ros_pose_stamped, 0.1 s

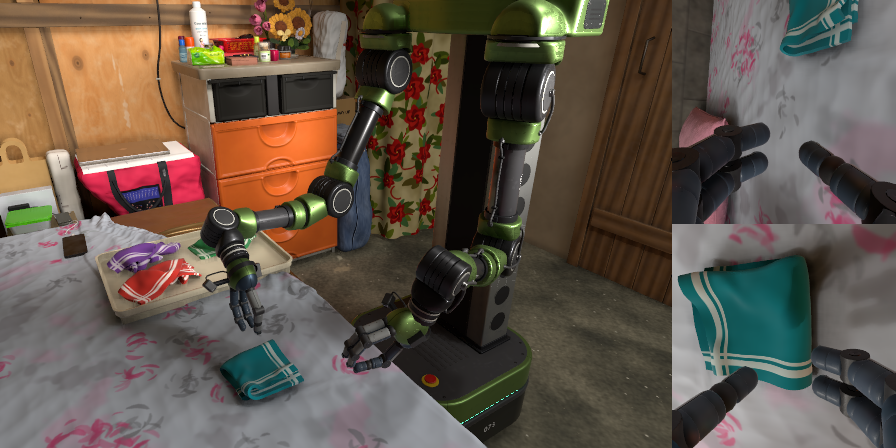R 612 19 558, 0 33 -94, 9 -94 -33, 38, tips 0 -27 144, 12 27 146, -12 27 146. L 509 282 601, 82 -25 -52, -54 -1 -84, 21, tips 0 19 146, 12 -18 146, -12 -18 146. Base. Camera 900 842 1192, -48 -77 -41, -85 53 0
right_pose: {position: {x: 0.6117, y: 0.0192, z: 0.5580}, orientation: {x: -0.985, y: -0.044, z: -0.009, w: 0.168}}
right_gripper: {position: 0.0375}
right_thumb: {thumb_x: 0.0000, thumb_y: -0.0273, thumb_z: 0.1443}
right_index: {index_x: 0.0115, index_y: 0.0274, index_z: 0.1457}
right_middle: {middle_x: -0.0115, middle_y: 0.0272, middle_z: 0.1456}
left_pose: {position: {x: 0.5088, y: 0.2824, z: 0.6008}, orientation: {x: -0.573, y: 0.656, z: -0.418, w: 0.258}}
left_gripper: {position: 0.0207}
left_thumb: {thumb_x: 0.0000, thumb_y: 0.0194, thumb_z: 0.1455}
left_index: {index_x: 0.0115, index_y: -0.0185, index_z: 0.1464}
left_middle: {middle_x: -0.0115, middle_y: -0.0183, middle_z: 0.1463}
base: {forward: 0.0000, left: 0.0000, turn_left: 0.000}

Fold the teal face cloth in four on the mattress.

right_pose: {position: {x: 0.6182, y: 0.0252, z: 0.5374}, orientation: {x: -0.979, y: -0.037, z: 0.002, w: 0.202}}
right_gripper: {position: 0.0440}
right_thumb: {thumb_x: 0.0000, thumb_y: -0.0310, thumb_z: 0.1462}
right_index: {index_x: 0.0115, index_y: 0.0304, index_z: 0.1467}
right_middle: {middle_x: -0.0115, middle_y: 0.0300, middle_z: 0.1474}
left_pose: {position: {x: 0.5087, y: 0.2825, z: 0.6008}, orientation: {x: -0.573, y: 0.656, z: -0.418, w: 0.258}}
left_gripper: {position: 0.0210}
left_thumb: {thumb_x: 0.0000, thumb_y: 0.0198, thumb_z: 0.1458}
left_index: {index_x: 0.0115, index_y: -0.0188, index_z: 0.1465}
left_middle: {middle_x: -0.0115, middle_y: -0.0186, middle_z: 0.1464}
